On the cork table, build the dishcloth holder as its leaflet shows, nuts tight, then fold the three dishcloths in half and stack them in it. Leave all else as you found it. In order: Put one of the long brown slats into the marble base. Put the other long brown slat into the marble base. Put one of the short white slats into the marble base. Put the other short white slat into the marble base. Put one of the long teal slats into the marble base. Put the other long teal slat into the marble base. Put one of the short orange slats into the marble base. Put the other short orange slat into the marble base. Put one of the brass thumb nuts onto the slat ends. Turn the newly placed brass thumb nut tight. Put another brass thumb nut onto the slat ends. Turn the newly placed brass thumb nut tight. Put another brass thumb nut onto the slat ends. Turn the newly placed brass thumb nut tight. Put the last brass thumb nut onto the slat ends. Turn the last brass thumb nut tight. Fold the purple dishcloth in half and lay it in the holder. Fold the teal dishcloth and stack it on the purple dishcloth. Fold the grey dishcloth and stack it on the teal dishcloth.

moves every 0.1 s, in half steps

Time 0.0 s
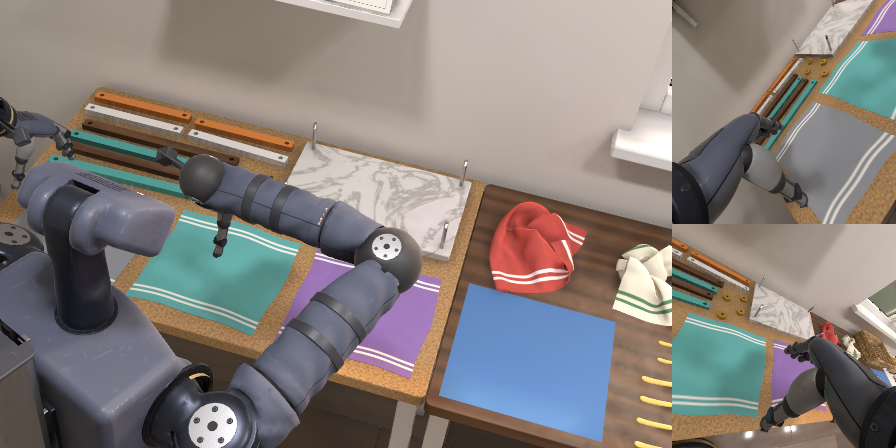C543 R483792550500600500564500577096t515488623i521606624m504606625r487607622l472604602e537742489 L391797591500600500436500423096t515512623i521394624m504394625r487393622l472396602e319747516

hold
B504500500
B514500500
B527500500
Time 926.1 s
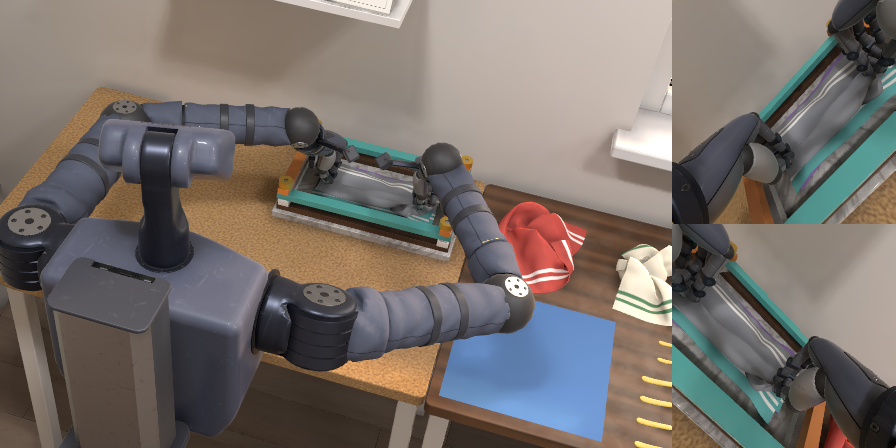C543 R568825615501600504507496600000t515533622i521545624m505544624r487547622l472549610e589786512 L522825627500600503449503414000t514459621i521454624m502454625r487453622l472451610e429773593

hold
L498500499
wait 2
R500498500t504525490i497485492l500501500 Lt505477490
Rt503518494i498493496m499501498r500505500l499505500 L498498499t503486494i499508496m502502497r500495501l499495500
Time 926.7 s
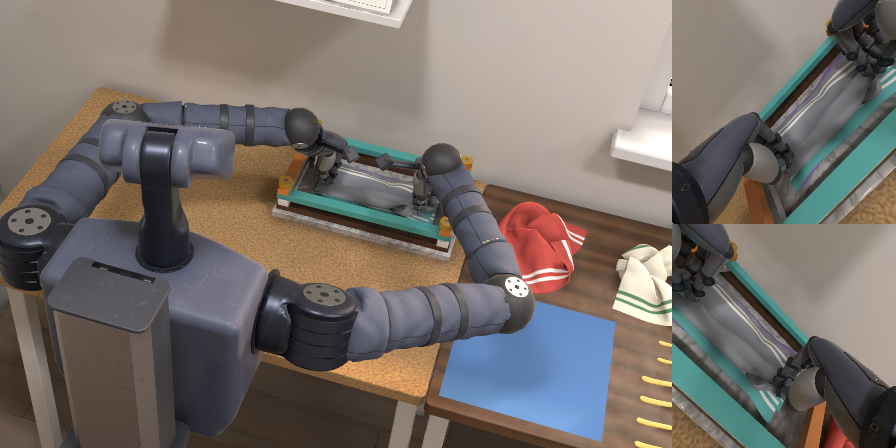C543 R568825614501600504507496600000t515533622i521545624m505544624r487547622l472549610e590786512 L522825627500600503449503414000t514459622i521454624m502454625r487453622l472451610e429773594

R500498497t501504499i500510501m499515501r500510500l498513501 Lt502502501i500490502m501488501r499485501l499487501
R498496496500502500500t501493502i500521501m499520502r499519500l499519501 L498496499t501514502i501481501m501483500r500483501l500481500
Rt501489502i501519501m500516500r500515500l501518500 L500496497t500518503i500482501m501485500r501488499l500484500
R498496499i500516501m500513501r501509499l502510499 L500496497500500497500i500484499m501486499r501491499l501492499
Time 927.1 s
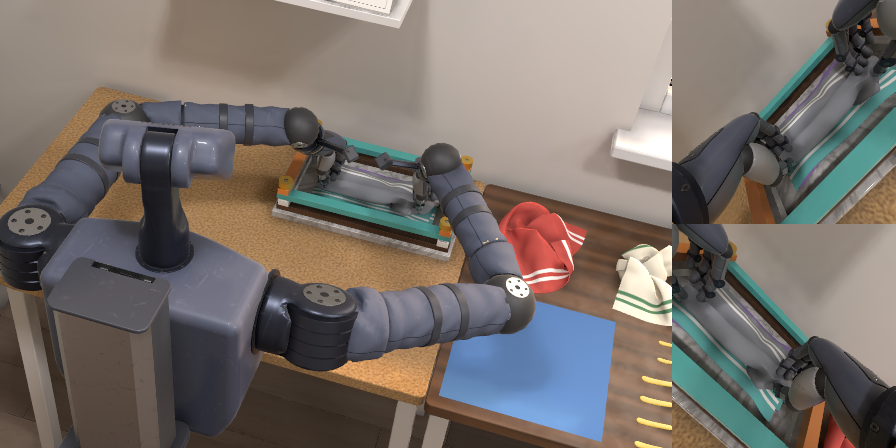C543 R568825614501600504508496600017t515530624i521562625m504562625r487563622l471566610e590786511 L522825627500600503449503414015t515469623i521438626m504438625r487437622l472434610e429773594

R498496496i500506500r501506500l501504499 L500498497t500507501i500493500m501493500l501495499
R498496496498500499500 L498498496t500501500m500496500r500496500
R500496497 L498496496
R498496499 L500496497i500501500
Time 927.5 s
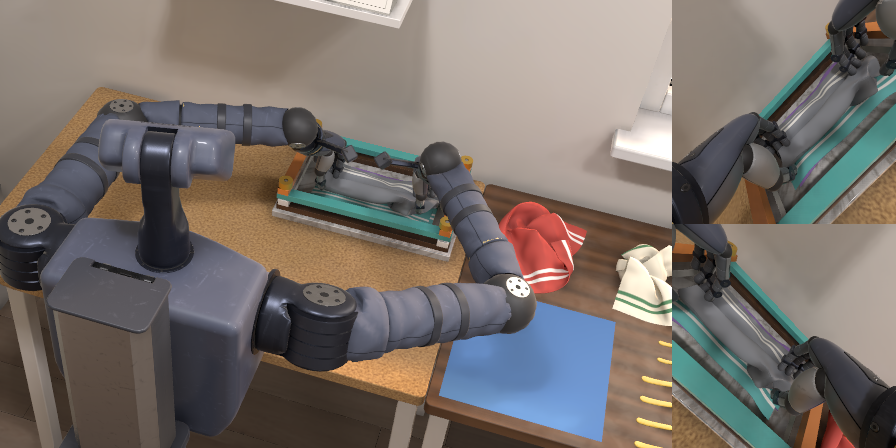C543 R568824613501600503508497600029t515525624i521568625m504569626r488569622l472570609e590786511 L522824626501600503449503414029t515475624i521431626m504431625r488432622l472429609e428773594

R497496498t500501500 L500496497
R498496496 L500496497
R500496497 L498496499
R498496499 L500496497e500492500
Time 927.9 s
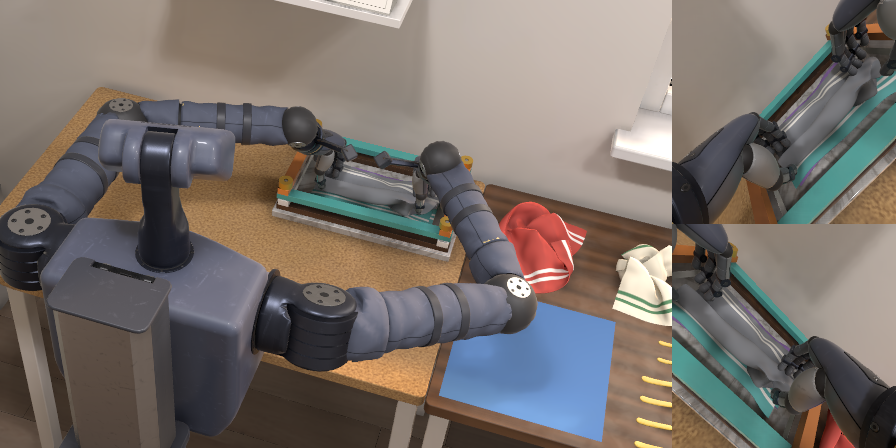C543 R567823613501600503508497600028t515525624i521568625m504569626r488569622l472570609e590785511 L522823626501600503449503414028t515475624i521432626m504431625r488431622l472429609e428773594

R498496499 L500496497e500492500
R498496496 L498496496e497494500
hold
R500498497 L498498499
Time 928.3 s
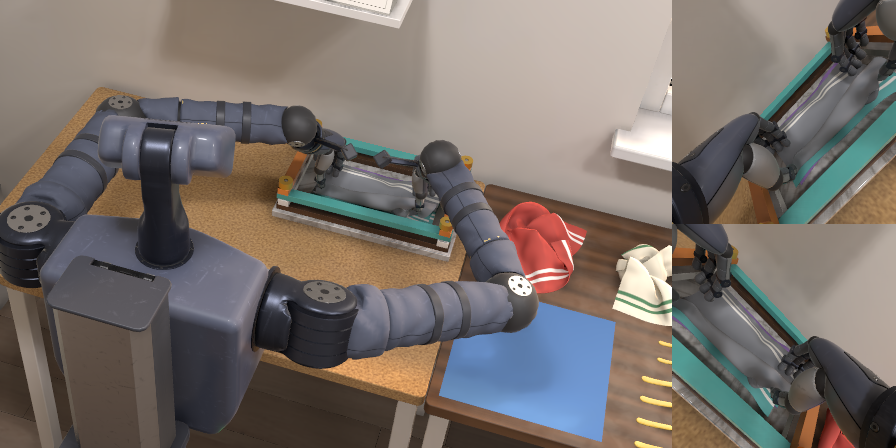C543 R567822612501600503508497600028t515525624i521568625m504569626r488569622l472570609e590784511 L522822625502600503449503414028t515475624i521432626m504431625r488431622l472429609e427771594

R500498497 L498498499
hold
hold
R500498500
hold
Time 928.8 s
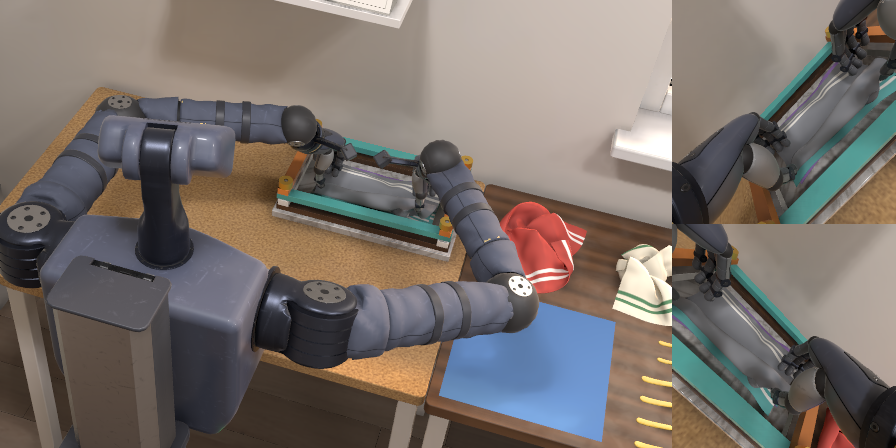C543 R567822612501600503508497600028t515525624i521568625m504569626r488569622l472570609e590784510 L522822625501600503449503414028t515475624i521432626m504431625r488431622l472429609e427771594

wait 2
R500496500 L501496498
R500492500 L501492498
R498488499 L500488500
R498486499 L498484499
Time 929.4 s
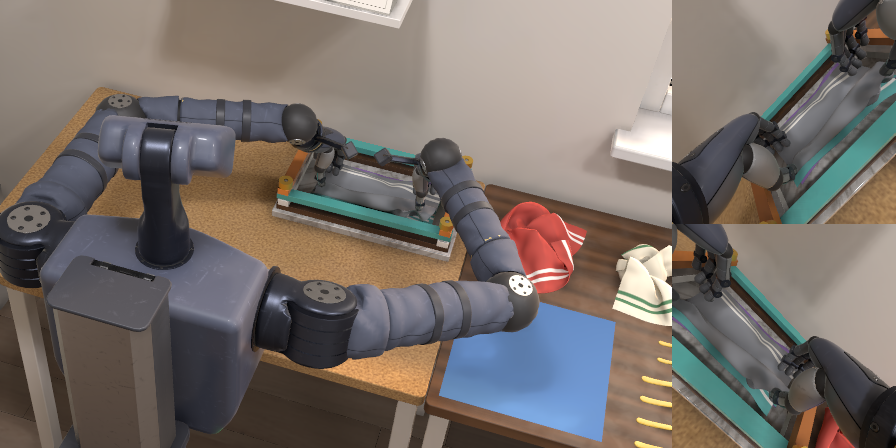C543 R567821612501600503508497600028t515525624i521568625m504569626r488569622l472570609e590783510 L522821625501600503449503414028t515475624i521432626m504431625r488431622l472429609e427770594

R500482500502500501500 L498480499
R500478500 L501480498
R500478500 L501478498
R500480500 L500478500
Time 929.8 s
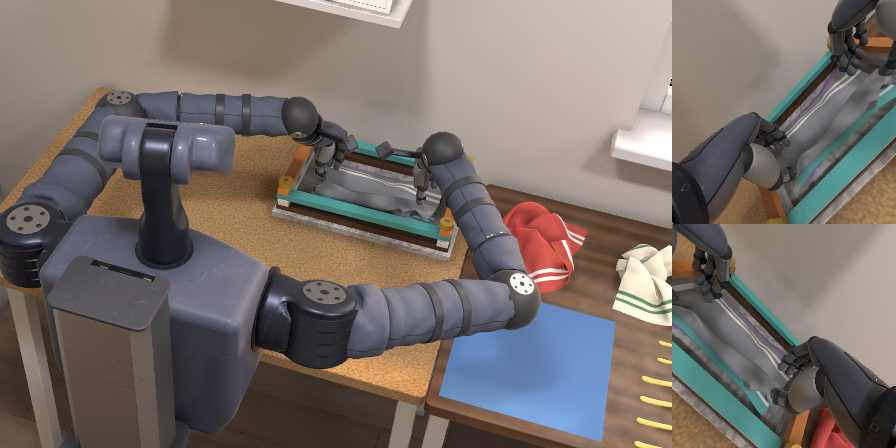C543 R567816612501600504508496600028t515525624i521568625m504569626r488569622l472570609e591782511 L522816625501600503449503414028t515475624i521432626m504431625r488431622l472429609e427768594

R499482502 L500480500
R499482502 L500484500
R500486500 L500488500502500501500
R500492500 L500490500
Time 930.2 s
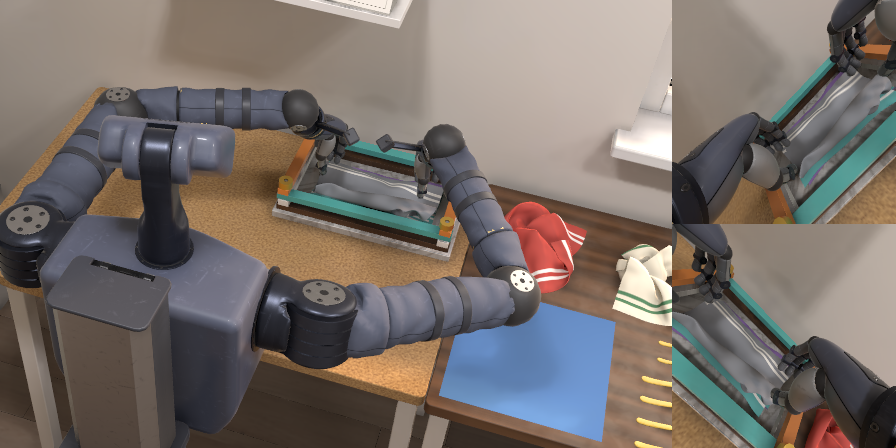C543 R567813612501600504508496600028t515525624i521568625m504569626r488569622l472570609e591781511 L522813625501600503449503414028t515475624i521432626m504431625r488431622l472429609e427767594

hold
hold
R498500499
hold
R501498498t500495500i500505500m500505500r500505500l500505500 Lt500505500i500495500m500495500r500495500l500495500
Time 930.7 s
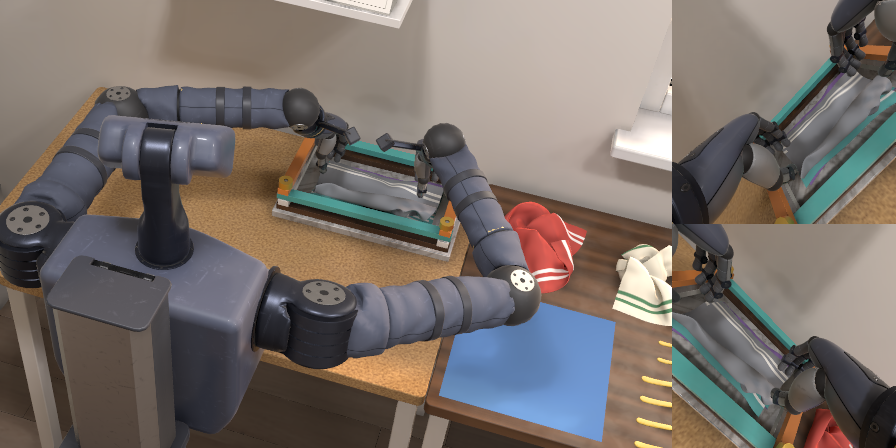C543 R567812612501600504508496600029t515525624i521568625m504569626r488569622l472571609e591781511 L522812625501600504449504414028t515475624i521432626m504431625r488431622l472429609e428766594

R500494497t500487500i500513500m500513500r500512500l501511500 L500494497t500513500i500487500m500487500r500487500l501490500
R498488496t500479500i500521500m500521499r500520500l500521499 L498488496t500521501i500479500m500481501r500480500l500480499
R496482492501498498500t500474500i500524500m500524500r500518501l500523496 L496482492t500526501i500475500m500478501r500480501l500477496
R496476489t500474499i500525499m500526500r500525500l500520493 L496476489501500498500t500526499i500475499m500474500r500475500l499477493
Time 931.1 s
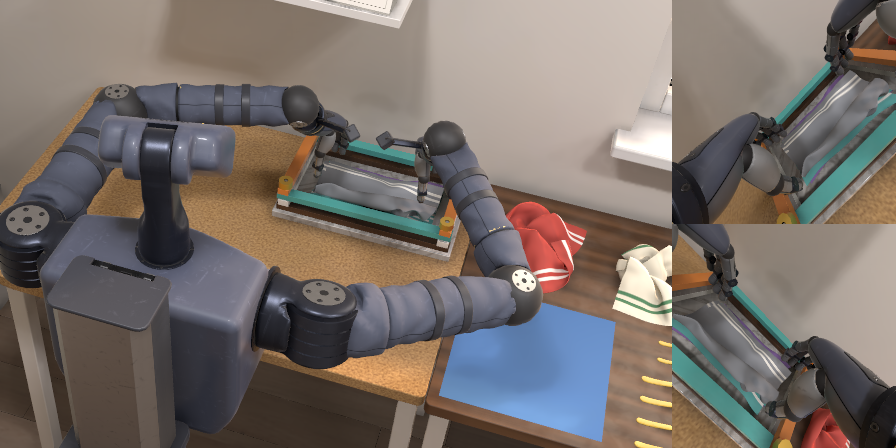C543 R566810611501600504507496600077t515502625i521593626m504593626r488590623l472594607e591780511 L522809623501600504449504414076t515499625i521407626m504409626r488409622l472406607e427765594

R496470486r500517499l501511495 L496470486i500483498r500483500
R495466483502500501500r500512499l500508496 L492468484r500489499e490476500
R493468479503500500500t500497499r500505499 L492470481501498498500r500495499
R493472477 L492472478503500500500
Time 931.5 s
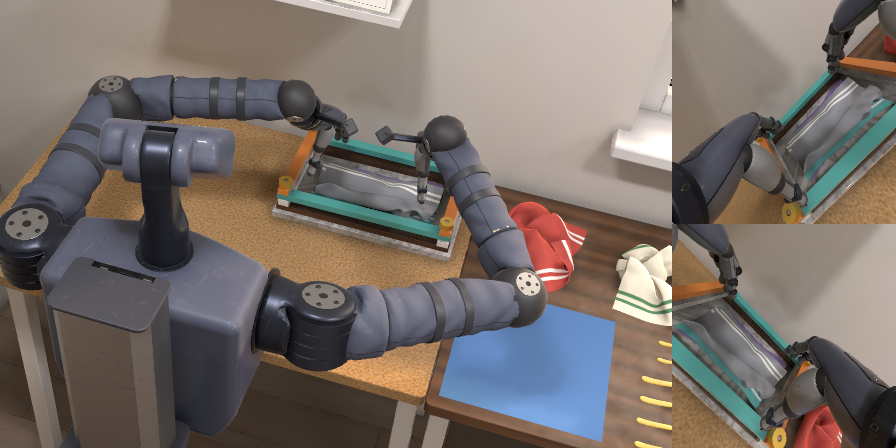C543 R565803607502600506507494600096t515488623i521605624m504606626r488606622l472604603e592778508 L520803620502600505449506414096t515511623i521394624m504394626r487394622l472396602e425761594

R491474475503500500500 L491476475503500500500
R490480471503500500500r500501500 L490480471503500500500
R489482468503500500500 L491480467503500500500
R491482467503500500500 L491480467503500500500
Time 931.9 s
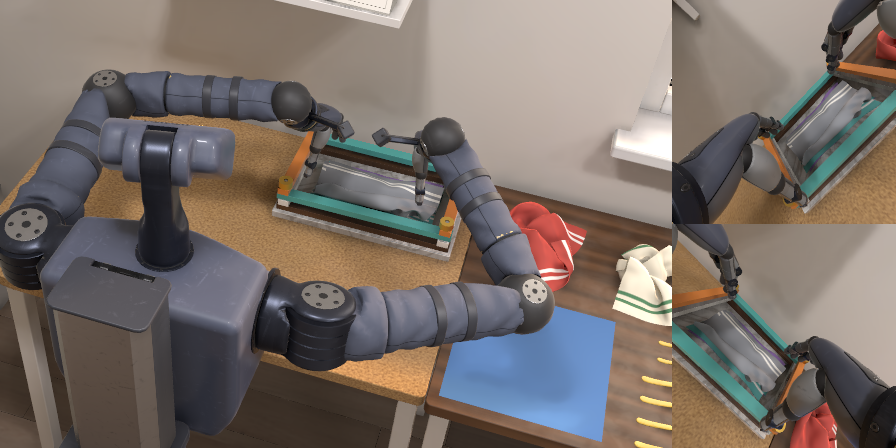C543 R563798600502600508507492599096t515488623i521605624m504606626r488607622l472604602e594777504 L518798613503600508449508414096t515512623i521394624m504394626r487393622l472396602e423758594

R491482467504500498500 L489484468504500498500
R489484468 L489486468
R491486467501500498500 L489486466503500500500
R489490466 L489488466e497482498
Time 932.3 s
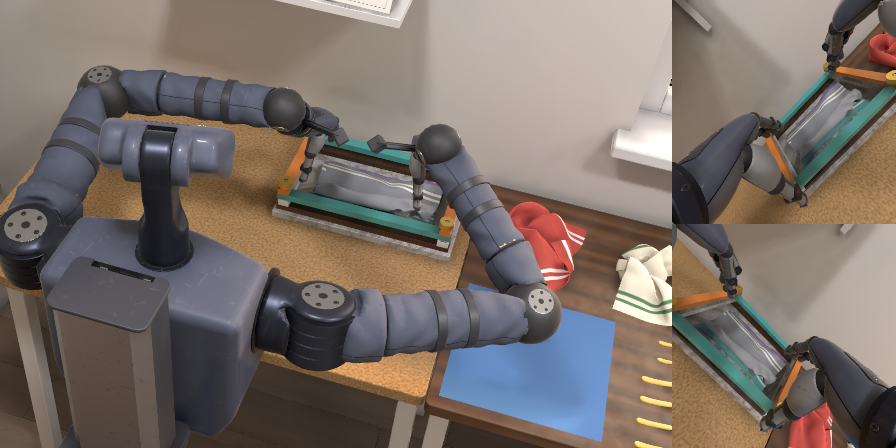C543 R561795593503599510507490599096t515488623i521605624m504606626r488607622l472604602e595775498 L516795606504599510449511415096t515512623i521394624m504394626r487393622l472396602e422756594

R487492464503500500500 L489492466
R489492463 L490496464502500501500
R490494464 L490494464503500500500
R489496466500500500500 L489494463
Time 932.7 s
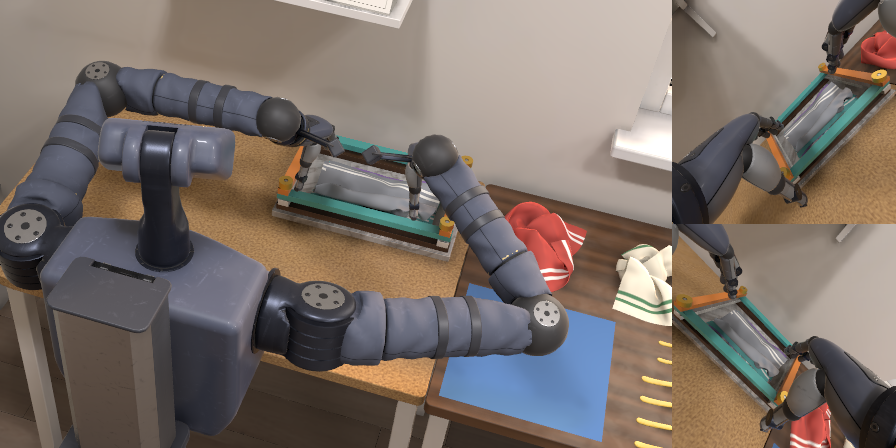C543 R559793585504599512507488599096t515488623i521605624m504606626r488607622l472604602e596774491 L514793598504599512449512415096t515512623i521394624m504394626r487393622l472396602e421754594

R487496464 L487496464
R487496464503500500500 L489496466500500500500
R491496467 L489496468503500500500
R492496471 L491496473
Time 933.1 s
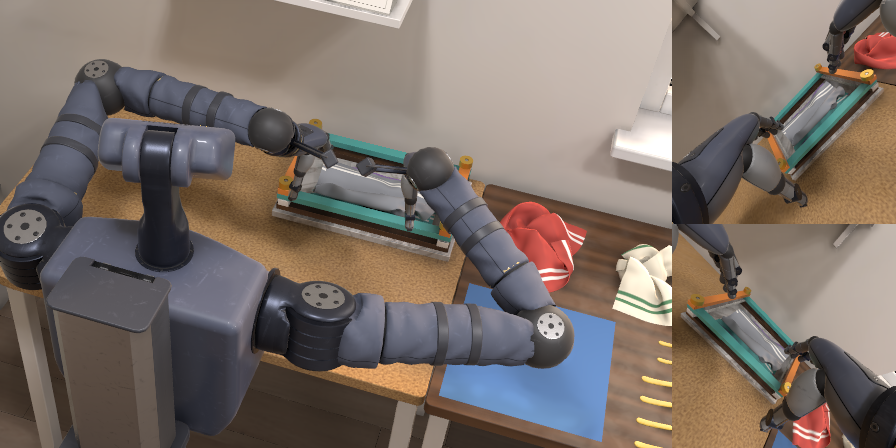C543 R557793578504599513507486599096t515488623i521605624m504606626r488607622l472604602e597773484 L511793591504599513449514415096t515512623i521394624m504394626r487393622l472396602e421753594

R493496479 L493498479
R494498488 L496498486
R497498495 L498498493
hold
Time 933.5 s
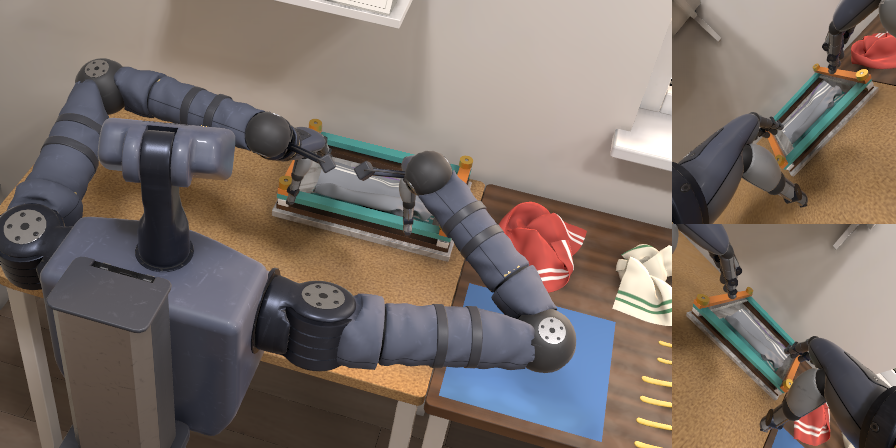C543 R556792575504599513507487599096t515488623i521605624m504606626r488607622l472604602e597772482 L511792588504599513449513415096t515512623i521394624m504394626r487393622l472396602e421752593

hold
hold
R500500500
hold
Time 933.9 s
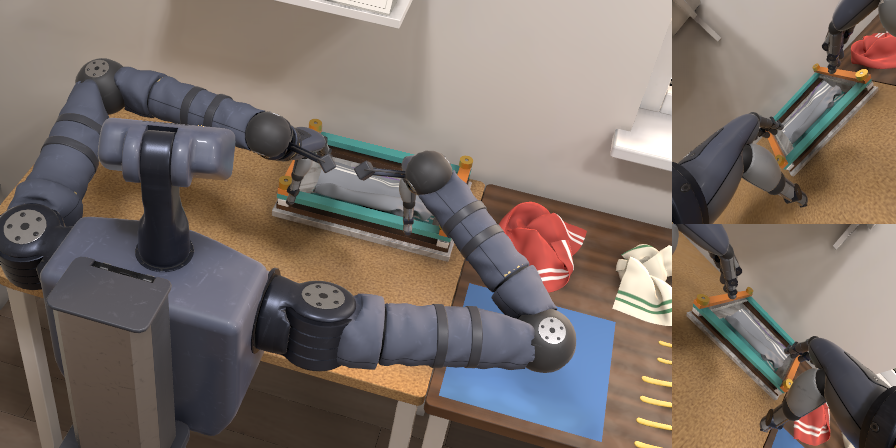C543 R556792575504599513507487599096t515488623i521605624m504606626r488607622l472604602e597772482 L511792588504599513449513415096t515512623i521394624m504394626r487393622l472396602e421752593

hold
hold
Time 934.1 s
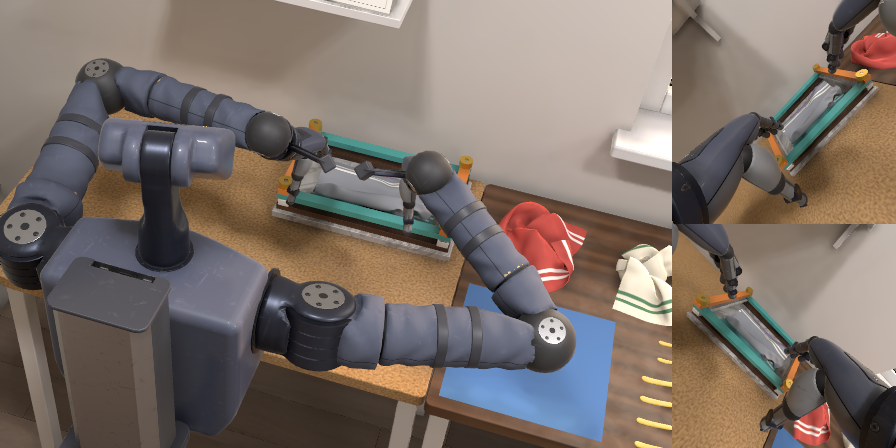C543 R556792575504599513507487599096t515488623i521605624m504606626r488607622l472604602e597772482 L511792588504599513449513415096t515512623i521394624m504394626r487393622l472396602e421752593

hold
hold
hold
hold
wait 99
done
